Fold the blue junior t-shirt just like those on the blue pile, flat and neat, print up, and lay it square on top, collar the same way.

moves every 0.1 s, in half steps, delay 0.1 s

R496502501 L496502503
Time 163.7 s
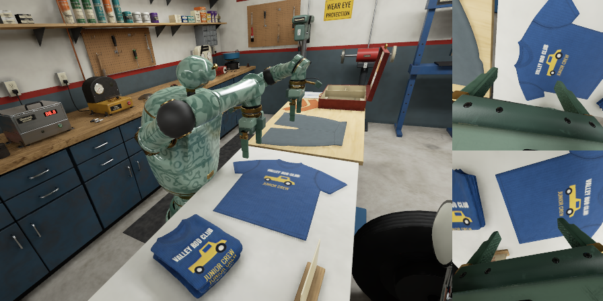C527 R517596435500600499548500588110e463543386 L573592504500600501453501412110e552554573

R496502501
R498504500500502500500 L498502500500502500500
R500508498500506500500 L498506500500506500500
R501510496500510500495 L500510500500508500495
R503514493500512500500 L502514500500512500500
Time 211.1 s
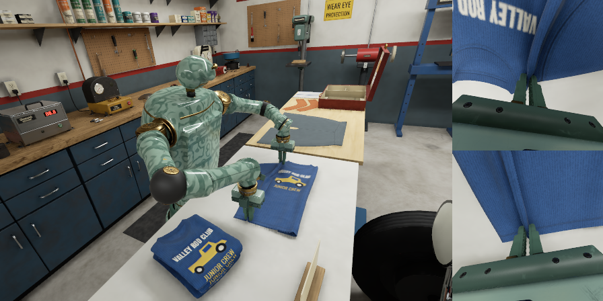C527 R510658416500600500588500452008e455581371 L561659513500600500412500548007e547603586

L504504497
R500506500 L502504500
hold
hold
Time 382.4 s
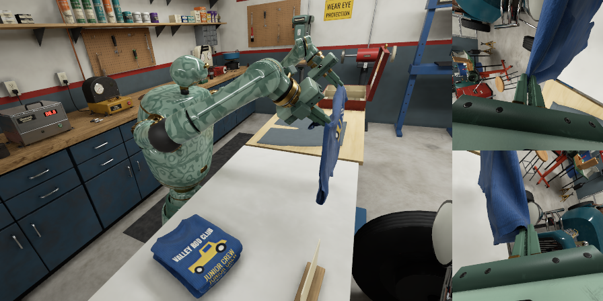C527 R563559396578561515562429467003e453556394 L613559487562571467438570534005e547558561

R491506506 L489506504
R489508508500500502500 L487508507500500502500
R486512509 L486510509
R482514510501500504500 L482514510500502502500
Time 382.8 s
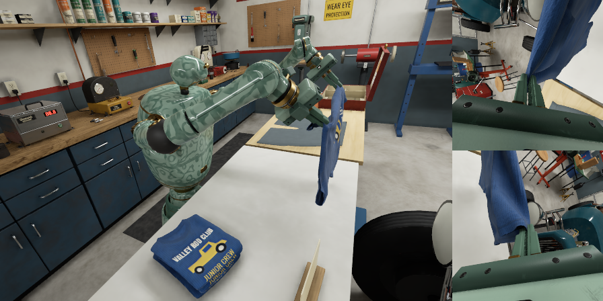C527 R562560396577562514563430466003e451556393 L612560487562571467437570534005e547558562

R478516511503500504500 L477516509503502504500
R478518513503500504500 L476518511503500504500
R476522513501500504500 L474520513503500504500
R472524514501500506500 L473522516501500506500
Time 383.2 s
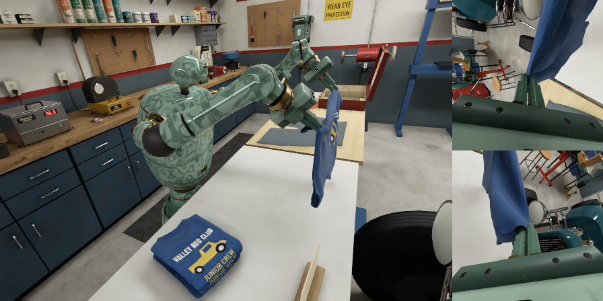C527 R559563398576563515564432465003e448558391 L608563489560573468436568535005e548560566

R471526516501500506500 L471524516503500505500
R469528517504500507500 L469528517504500507500
R467530517504500507500 L467530517504500507500
R465532519504500507500 L465532519504502507500
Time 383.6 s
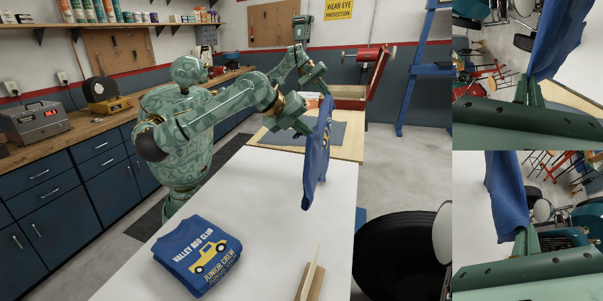C527 R554568401573566516567435464003e444560388 L603568492557576470433565536005e548562571

R463534520504500507500 L461534520504500507500
R461538520504500509500 L459536521506500507500
R459538521504500509500e493510495 L459538521506500509500
R459540521504500509500 L458538523504500509500
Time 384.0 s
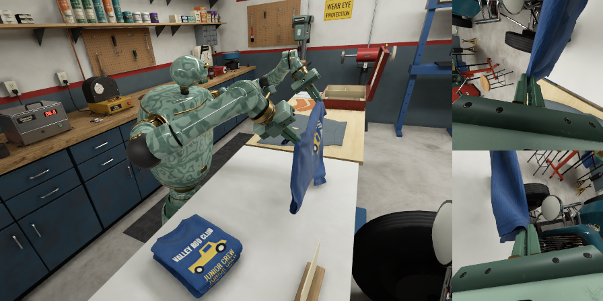C527 R546576405569570517570440462003e439563385 L596576496553580472430560538005e548564576

R460540523502500510500 L458540523504500509500
R456542523502500510500 L456542523506500509500
R456544523504500509500 L454544524506502509500
R454546524506500511500 L452544524506502511500
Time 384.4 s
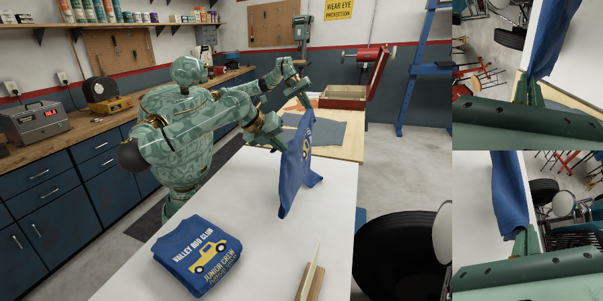C527 R538584409565574519574445460003e432565383 L587585501548584475426555539005e547566583

R454546524504500511500 L454546526506500511500
R454546524504500511500 L454546526506500511500
R454548526504500511500 L452548526504500511500
R454548526504500511500 L452548526504500511500
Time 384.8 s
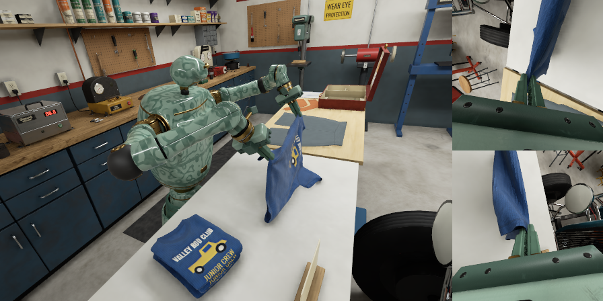C527 R529594414559578521577453458003e427569382 L578595506542588478423547542005e546569589

R454550524504502511500 L452548526506500511500
R454550524504502511500 L452550524506500511500
R454550524504500511500 L452552524506500511500
R454552524504500511500 L452552526506500511500
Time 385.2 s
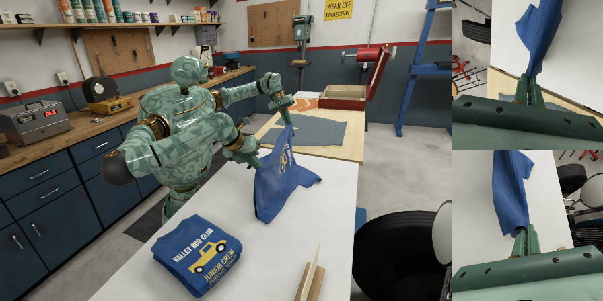C527 R519605419553582523580460456003e421572380 L568605512535592481419540543004e544572594

R454552524504500511500 L452552526506500511500
R454552524504500511500 L454552524506500511500
R456552523504500511500 L456552523506500511500
R458552523504500511500 L456552523506500511500
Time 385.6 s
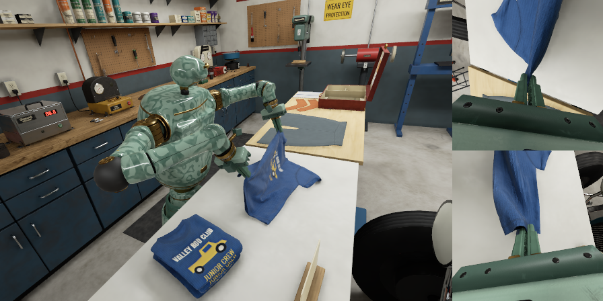C527 R510616425546585526583469454003e417576380 L558617517528595485416531545004e543575598

R460550523504500511500 L458550523504502509500
R459548521504500511500 L458548523504500509500
R459544521504500509500 L458546523506500511500
R459546521504500509500 L459546521506500511500
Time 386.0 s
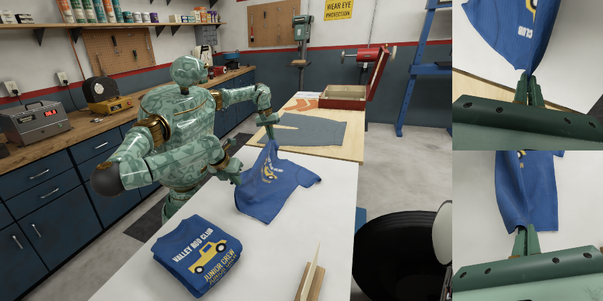C527 R501627429539587529585477453003e413579380 L549628522521597489414524546004e541580602

R463542518504500509500e508508500 L461542520504500509500
R465538517504500509500 L463538520504500507500
R465536519502500510500 L465536519506500507500
R467534519502500510500 L465534517506500509500
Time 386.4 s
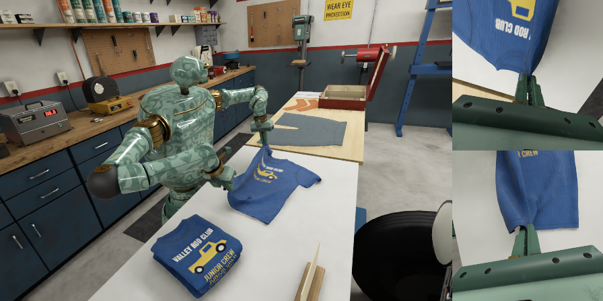C527 R493636433533589532587484453003e410581380 L541637526514599492413516547004e540584604

R469530517504500507500 L467532517504500509500
R470528514504500507500 L471526516504500507500
R472526514504500507500 L471524516503500505500
R472524514502500508500 L472522514503500505500
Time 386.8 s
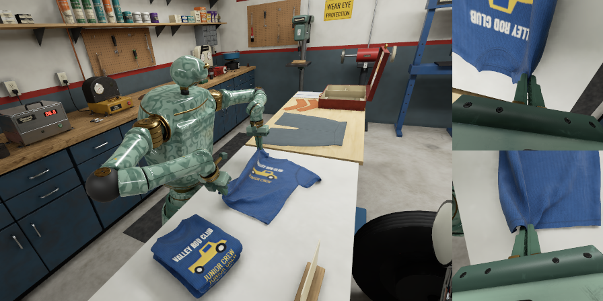C527 R487643437528590534587491452003e409584380 L534644530508600496412509547004e539586605

R476520513501500506500 L476520513504500507500
R478518513501500506500 L478518513503500505500
R480514510503500505500 L480514510503500505500
R482512510503500505500 L481512508
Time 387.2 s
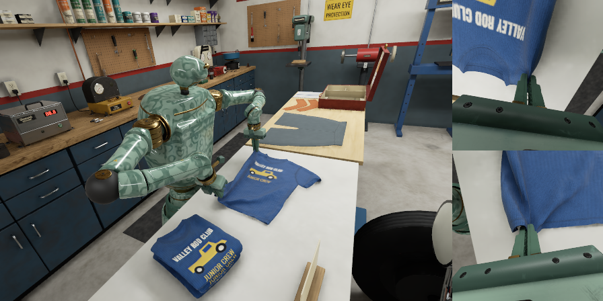C527 R482647439524591535588495452003e408585380 L529648533504600498412504547004e538588607

R484512510 L483512508503500504500
R486510509501500504500 L486510509
R489508506 L489508506501500504500
R491506504500500502500 L491506504
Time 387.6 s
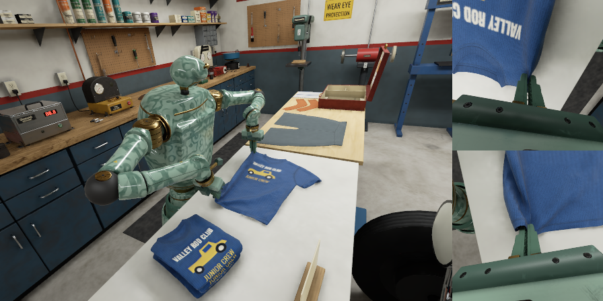C527 R479649441521591537588499452003e407586380 L526650534501600500412501547004e537589607

R493506504 L493504504
hold
hold
hold
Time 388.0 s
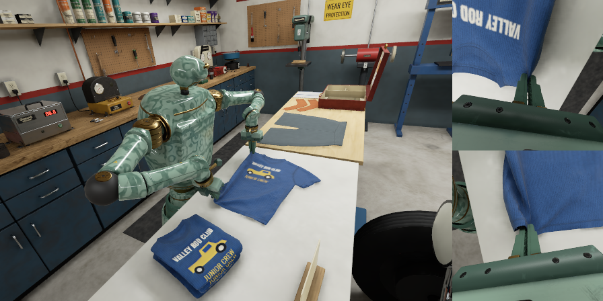C527 R478650442520591537588500452003e407586380 L525651535500600500412500547004e537590607

hold
hold
hold
R496502501
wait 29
R498502502500500500510 L496502503502500500510
R496502503500500500505 L496502503502500500503
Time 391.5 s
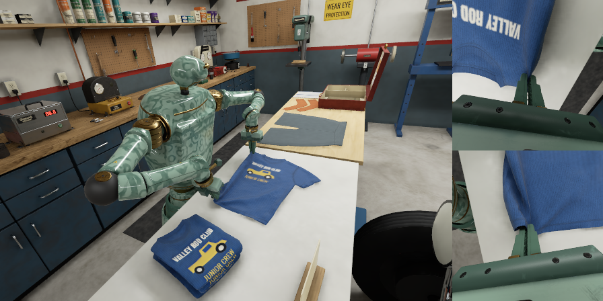C527 R478650441520591537588500452003e407586381 L525651535500600500412500547004e537590607

R496500501500500500505 L496502501500500500503
L494500501
R498500498500500500506 L495500503500500500513
hold
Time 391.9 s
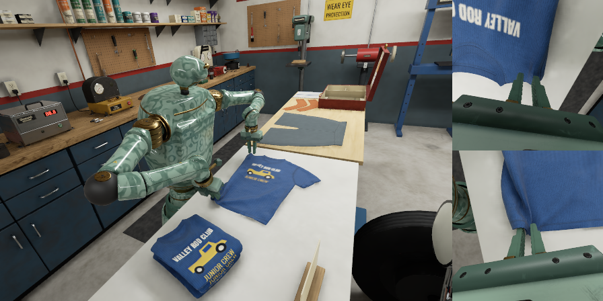C527 R478650441520591537588500452018e407586381 L525651535500600500412500547026e537590607

R495496497 L496496501500500500504
R493490493 L496486501
R489480488500500500503 L498474500
R488472482 L500464500
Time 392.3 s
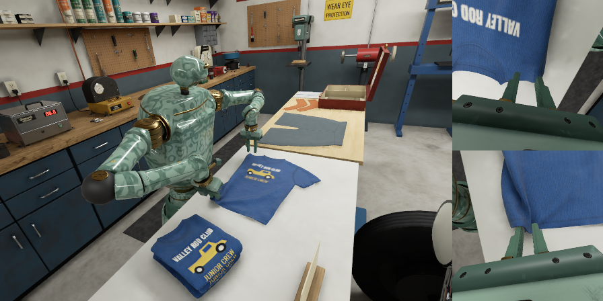C527 R477648440520591537588500452021e405586381 L525649535500600500412500547030e537589607

R490472480 L500464498500502500505
R490476484 L500472498
R498482488496502503505 L505482495500502500504
R509492492489504506500 L516492490500504500500
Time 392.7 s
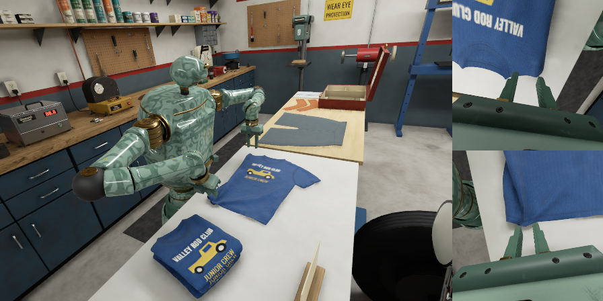C527 R476642436520591537588500452026e399583381 L526642534500600500412500548039e538585607

R523496491486504509507 L533500483500504500503
R532498489486504509500 L546502476500504500500
R540498486486504509508 L557500470500504500504
R546498484488504509500e586490499 L564500464500504498500
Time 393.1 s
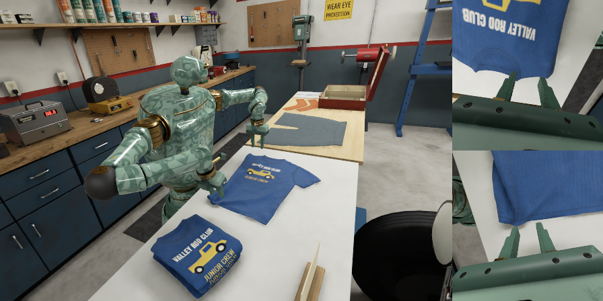C527 R482641433515595527586501449041e408582380 L534641530500600500414499551046e539585604

R550500484488504509507e586488503 L568500464500504498503
R549500482487504507500 L568500464
R546500484487504507500 L564500464498504498500
R540500486487504507500 L557500470498504498500
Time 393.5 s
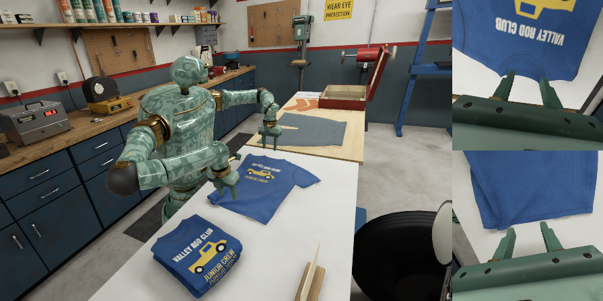C527 R493641429510598518584501446048e423579380 L549641522500600501415499553049e543585597

R534502489489504506500 L548502476500504498500
R531508492491504504500 L541508479
R529516492491502504503 L537516480
R527522492491502504500 L535522481498502498500
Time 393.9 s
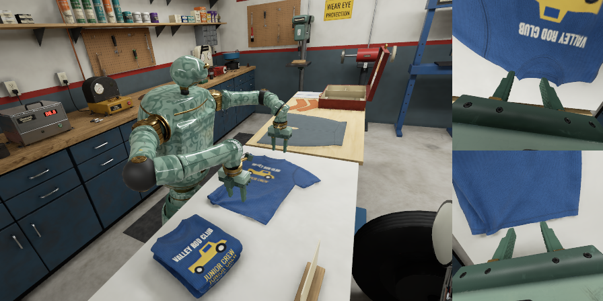C527 R501642426505599510583501444048e434578382 L559642516500600501417500555049e546587590

R527528492491502504500 L533528481
R525532493493502504500 L531532483500502500500
R523532493493502504500 L530532486
R519532494492502502500 L524530487
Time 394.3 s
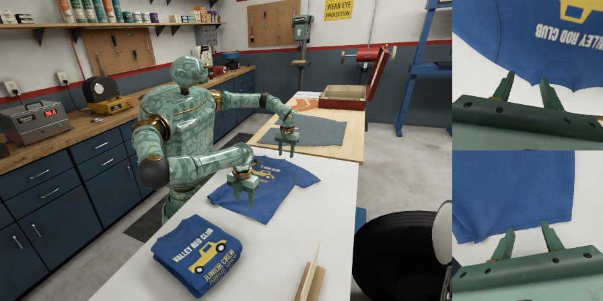C527 R507648424502600504582501443051e442579385 L567649512499600500418499557049e547590585

R514526497494502501500 L516526490
R508516498496500501500 L511516494500502498500
R502510500 L505510497
hold
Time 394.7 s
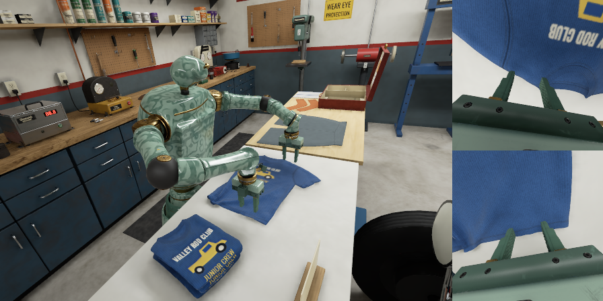C527 R510653423500600500582500442051e448580387 L571654510500600501418499557049e547593581

R498502502
hold
hold
R496506499 L494506501
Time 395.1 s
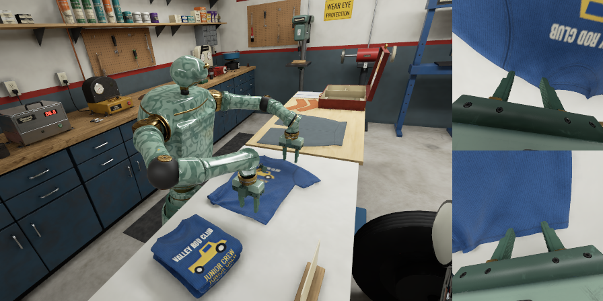C527 R510653423500600500582500442051e448581387 L571654510500600500418500557049e547594581

R495512497 L492512502
R495518497 L492516502
R496518499 L492516502
R496516501 L494516501
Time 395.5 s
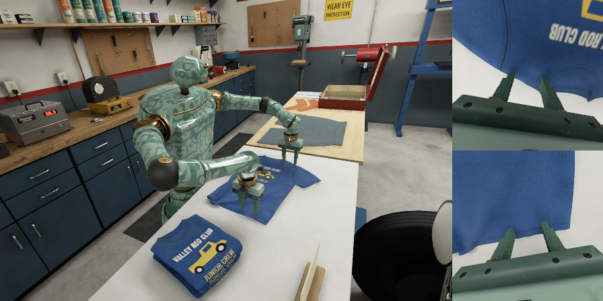C527 R510656422500600500582500442051e448582387 L570656510500600501418500557049e547595581

R498512500 L496514501
R498510500 L498508500
R496508503500500500497 L498506500
R496504503500500500509
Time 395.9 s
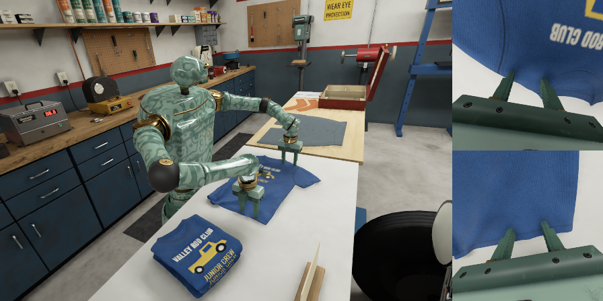C527 R510658422500600500582500442051e448583387 L570659510500600500418500557049e547596581

hold
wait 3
R498504500 L496504503
R498506500500500500497 L496504503498500500497
hold
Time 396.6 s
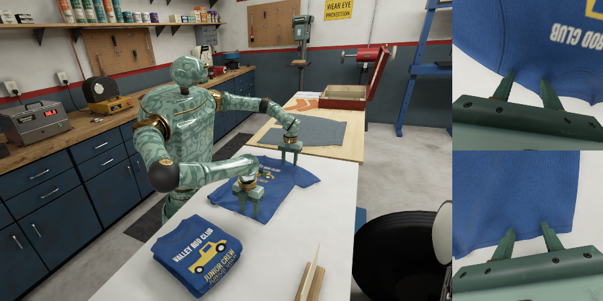C527 R510658422500600500582500442050e448584387 L570659510500600500418500557049e547597581

R498506500500500500497 L498504500
hold
hold
R498506500500500500497 L498504500500500498496
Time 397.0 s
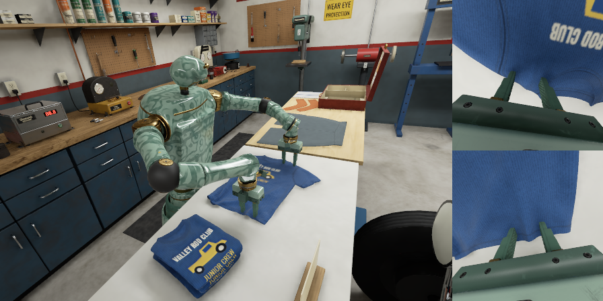C527 R510658422500600500582500442044e448584387 L570659510500600500418500557046e547597581

hold
R496504501
R496504501500502500497 L498504500500498500497
hold
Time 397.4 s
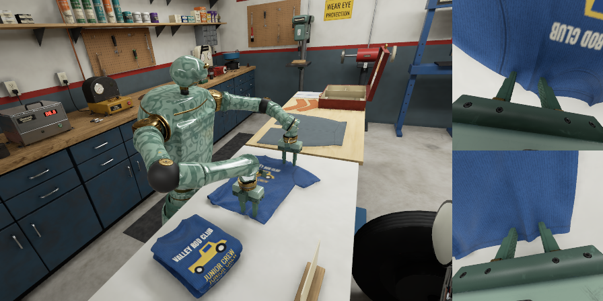C527 R510658422500600500582500443041e448584387 L570659510500600500418500557042e547597581

R498506500 L498504500500500500497
hold
hold
R498506500500500500497 L498504502500500500497
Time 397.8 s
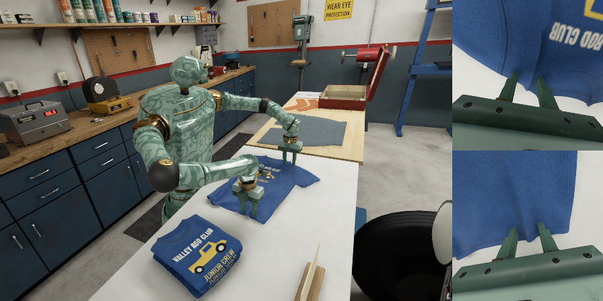C527 R510658422500600500581500442039e448584387 L570659510500600500418500557036e547597581

hold
R498504502500500500497
hold
hold
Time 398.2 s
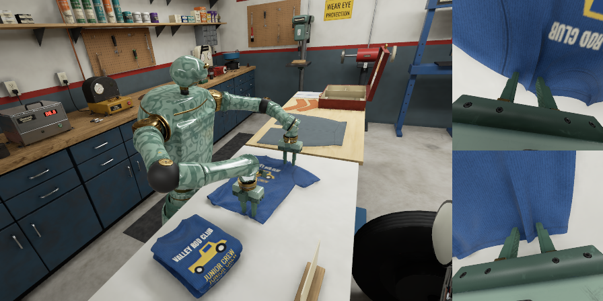C527 R510658422500600500581500442033e448584387 L570659510500600500418500557033e547597581

R496504501500500500497 L498504500500500498497
hold
R498506500 L496504503500500500500
R498506500500500500497 L496504503500500500497
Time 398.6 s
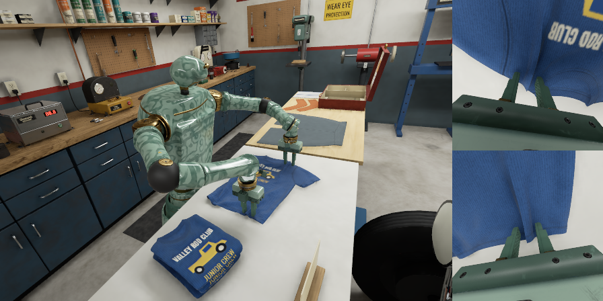C527 R510658422500600500581500442030e448584387 L570659510500600500418500557031e547597581

hold
L498504500500500500497
hold
hold
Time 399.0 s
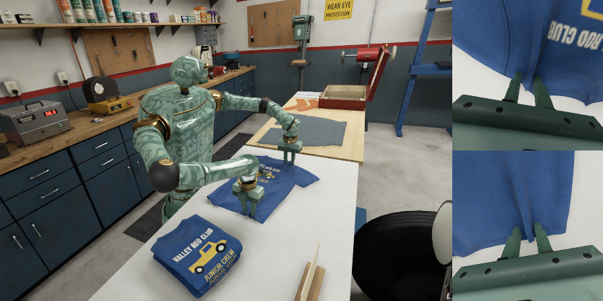C527 R510658422500600500581500442027e448584387 L570659510500600500418500557025e547597581

R496504501500500500497 L498504500500500500497
hold
R498506500498500500497
hold
